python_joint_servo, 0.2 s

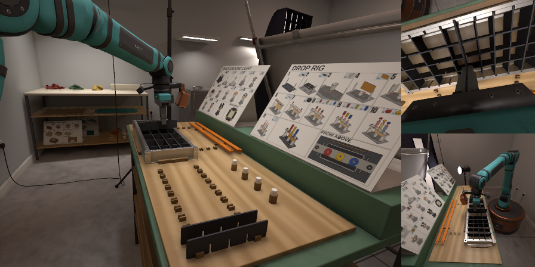R joints -39 15 88 -2 75 49, 650 465 94, 4 -1 -100, 17 98 0, 2. Camera 314 -360 299, 52 81 -27, 85 -53 5
arm.servo_j([-0.679, 0.260, 1.542, -0.040, 1.309, 0.864])
arm.gripper.move(0.002)

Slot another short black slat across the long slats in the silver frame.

arm.servo_j([-0.678, 0.260, 1.547, -0.040, 1.304, 0.862])
arm.gripper.move(0.000)
